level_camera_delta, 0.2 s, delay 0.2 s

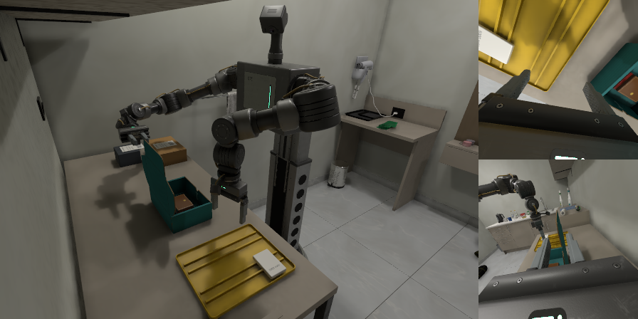R -367 372 923, 57 0 -82, -82 0 -57, 31. L -24 517 684, -1 100 1, -80 -1 61, 104. Base. Camera 633, 1 43 90, 100 -2 0

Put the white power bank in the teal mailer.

R500500500 L584496423500404500500 B500500500
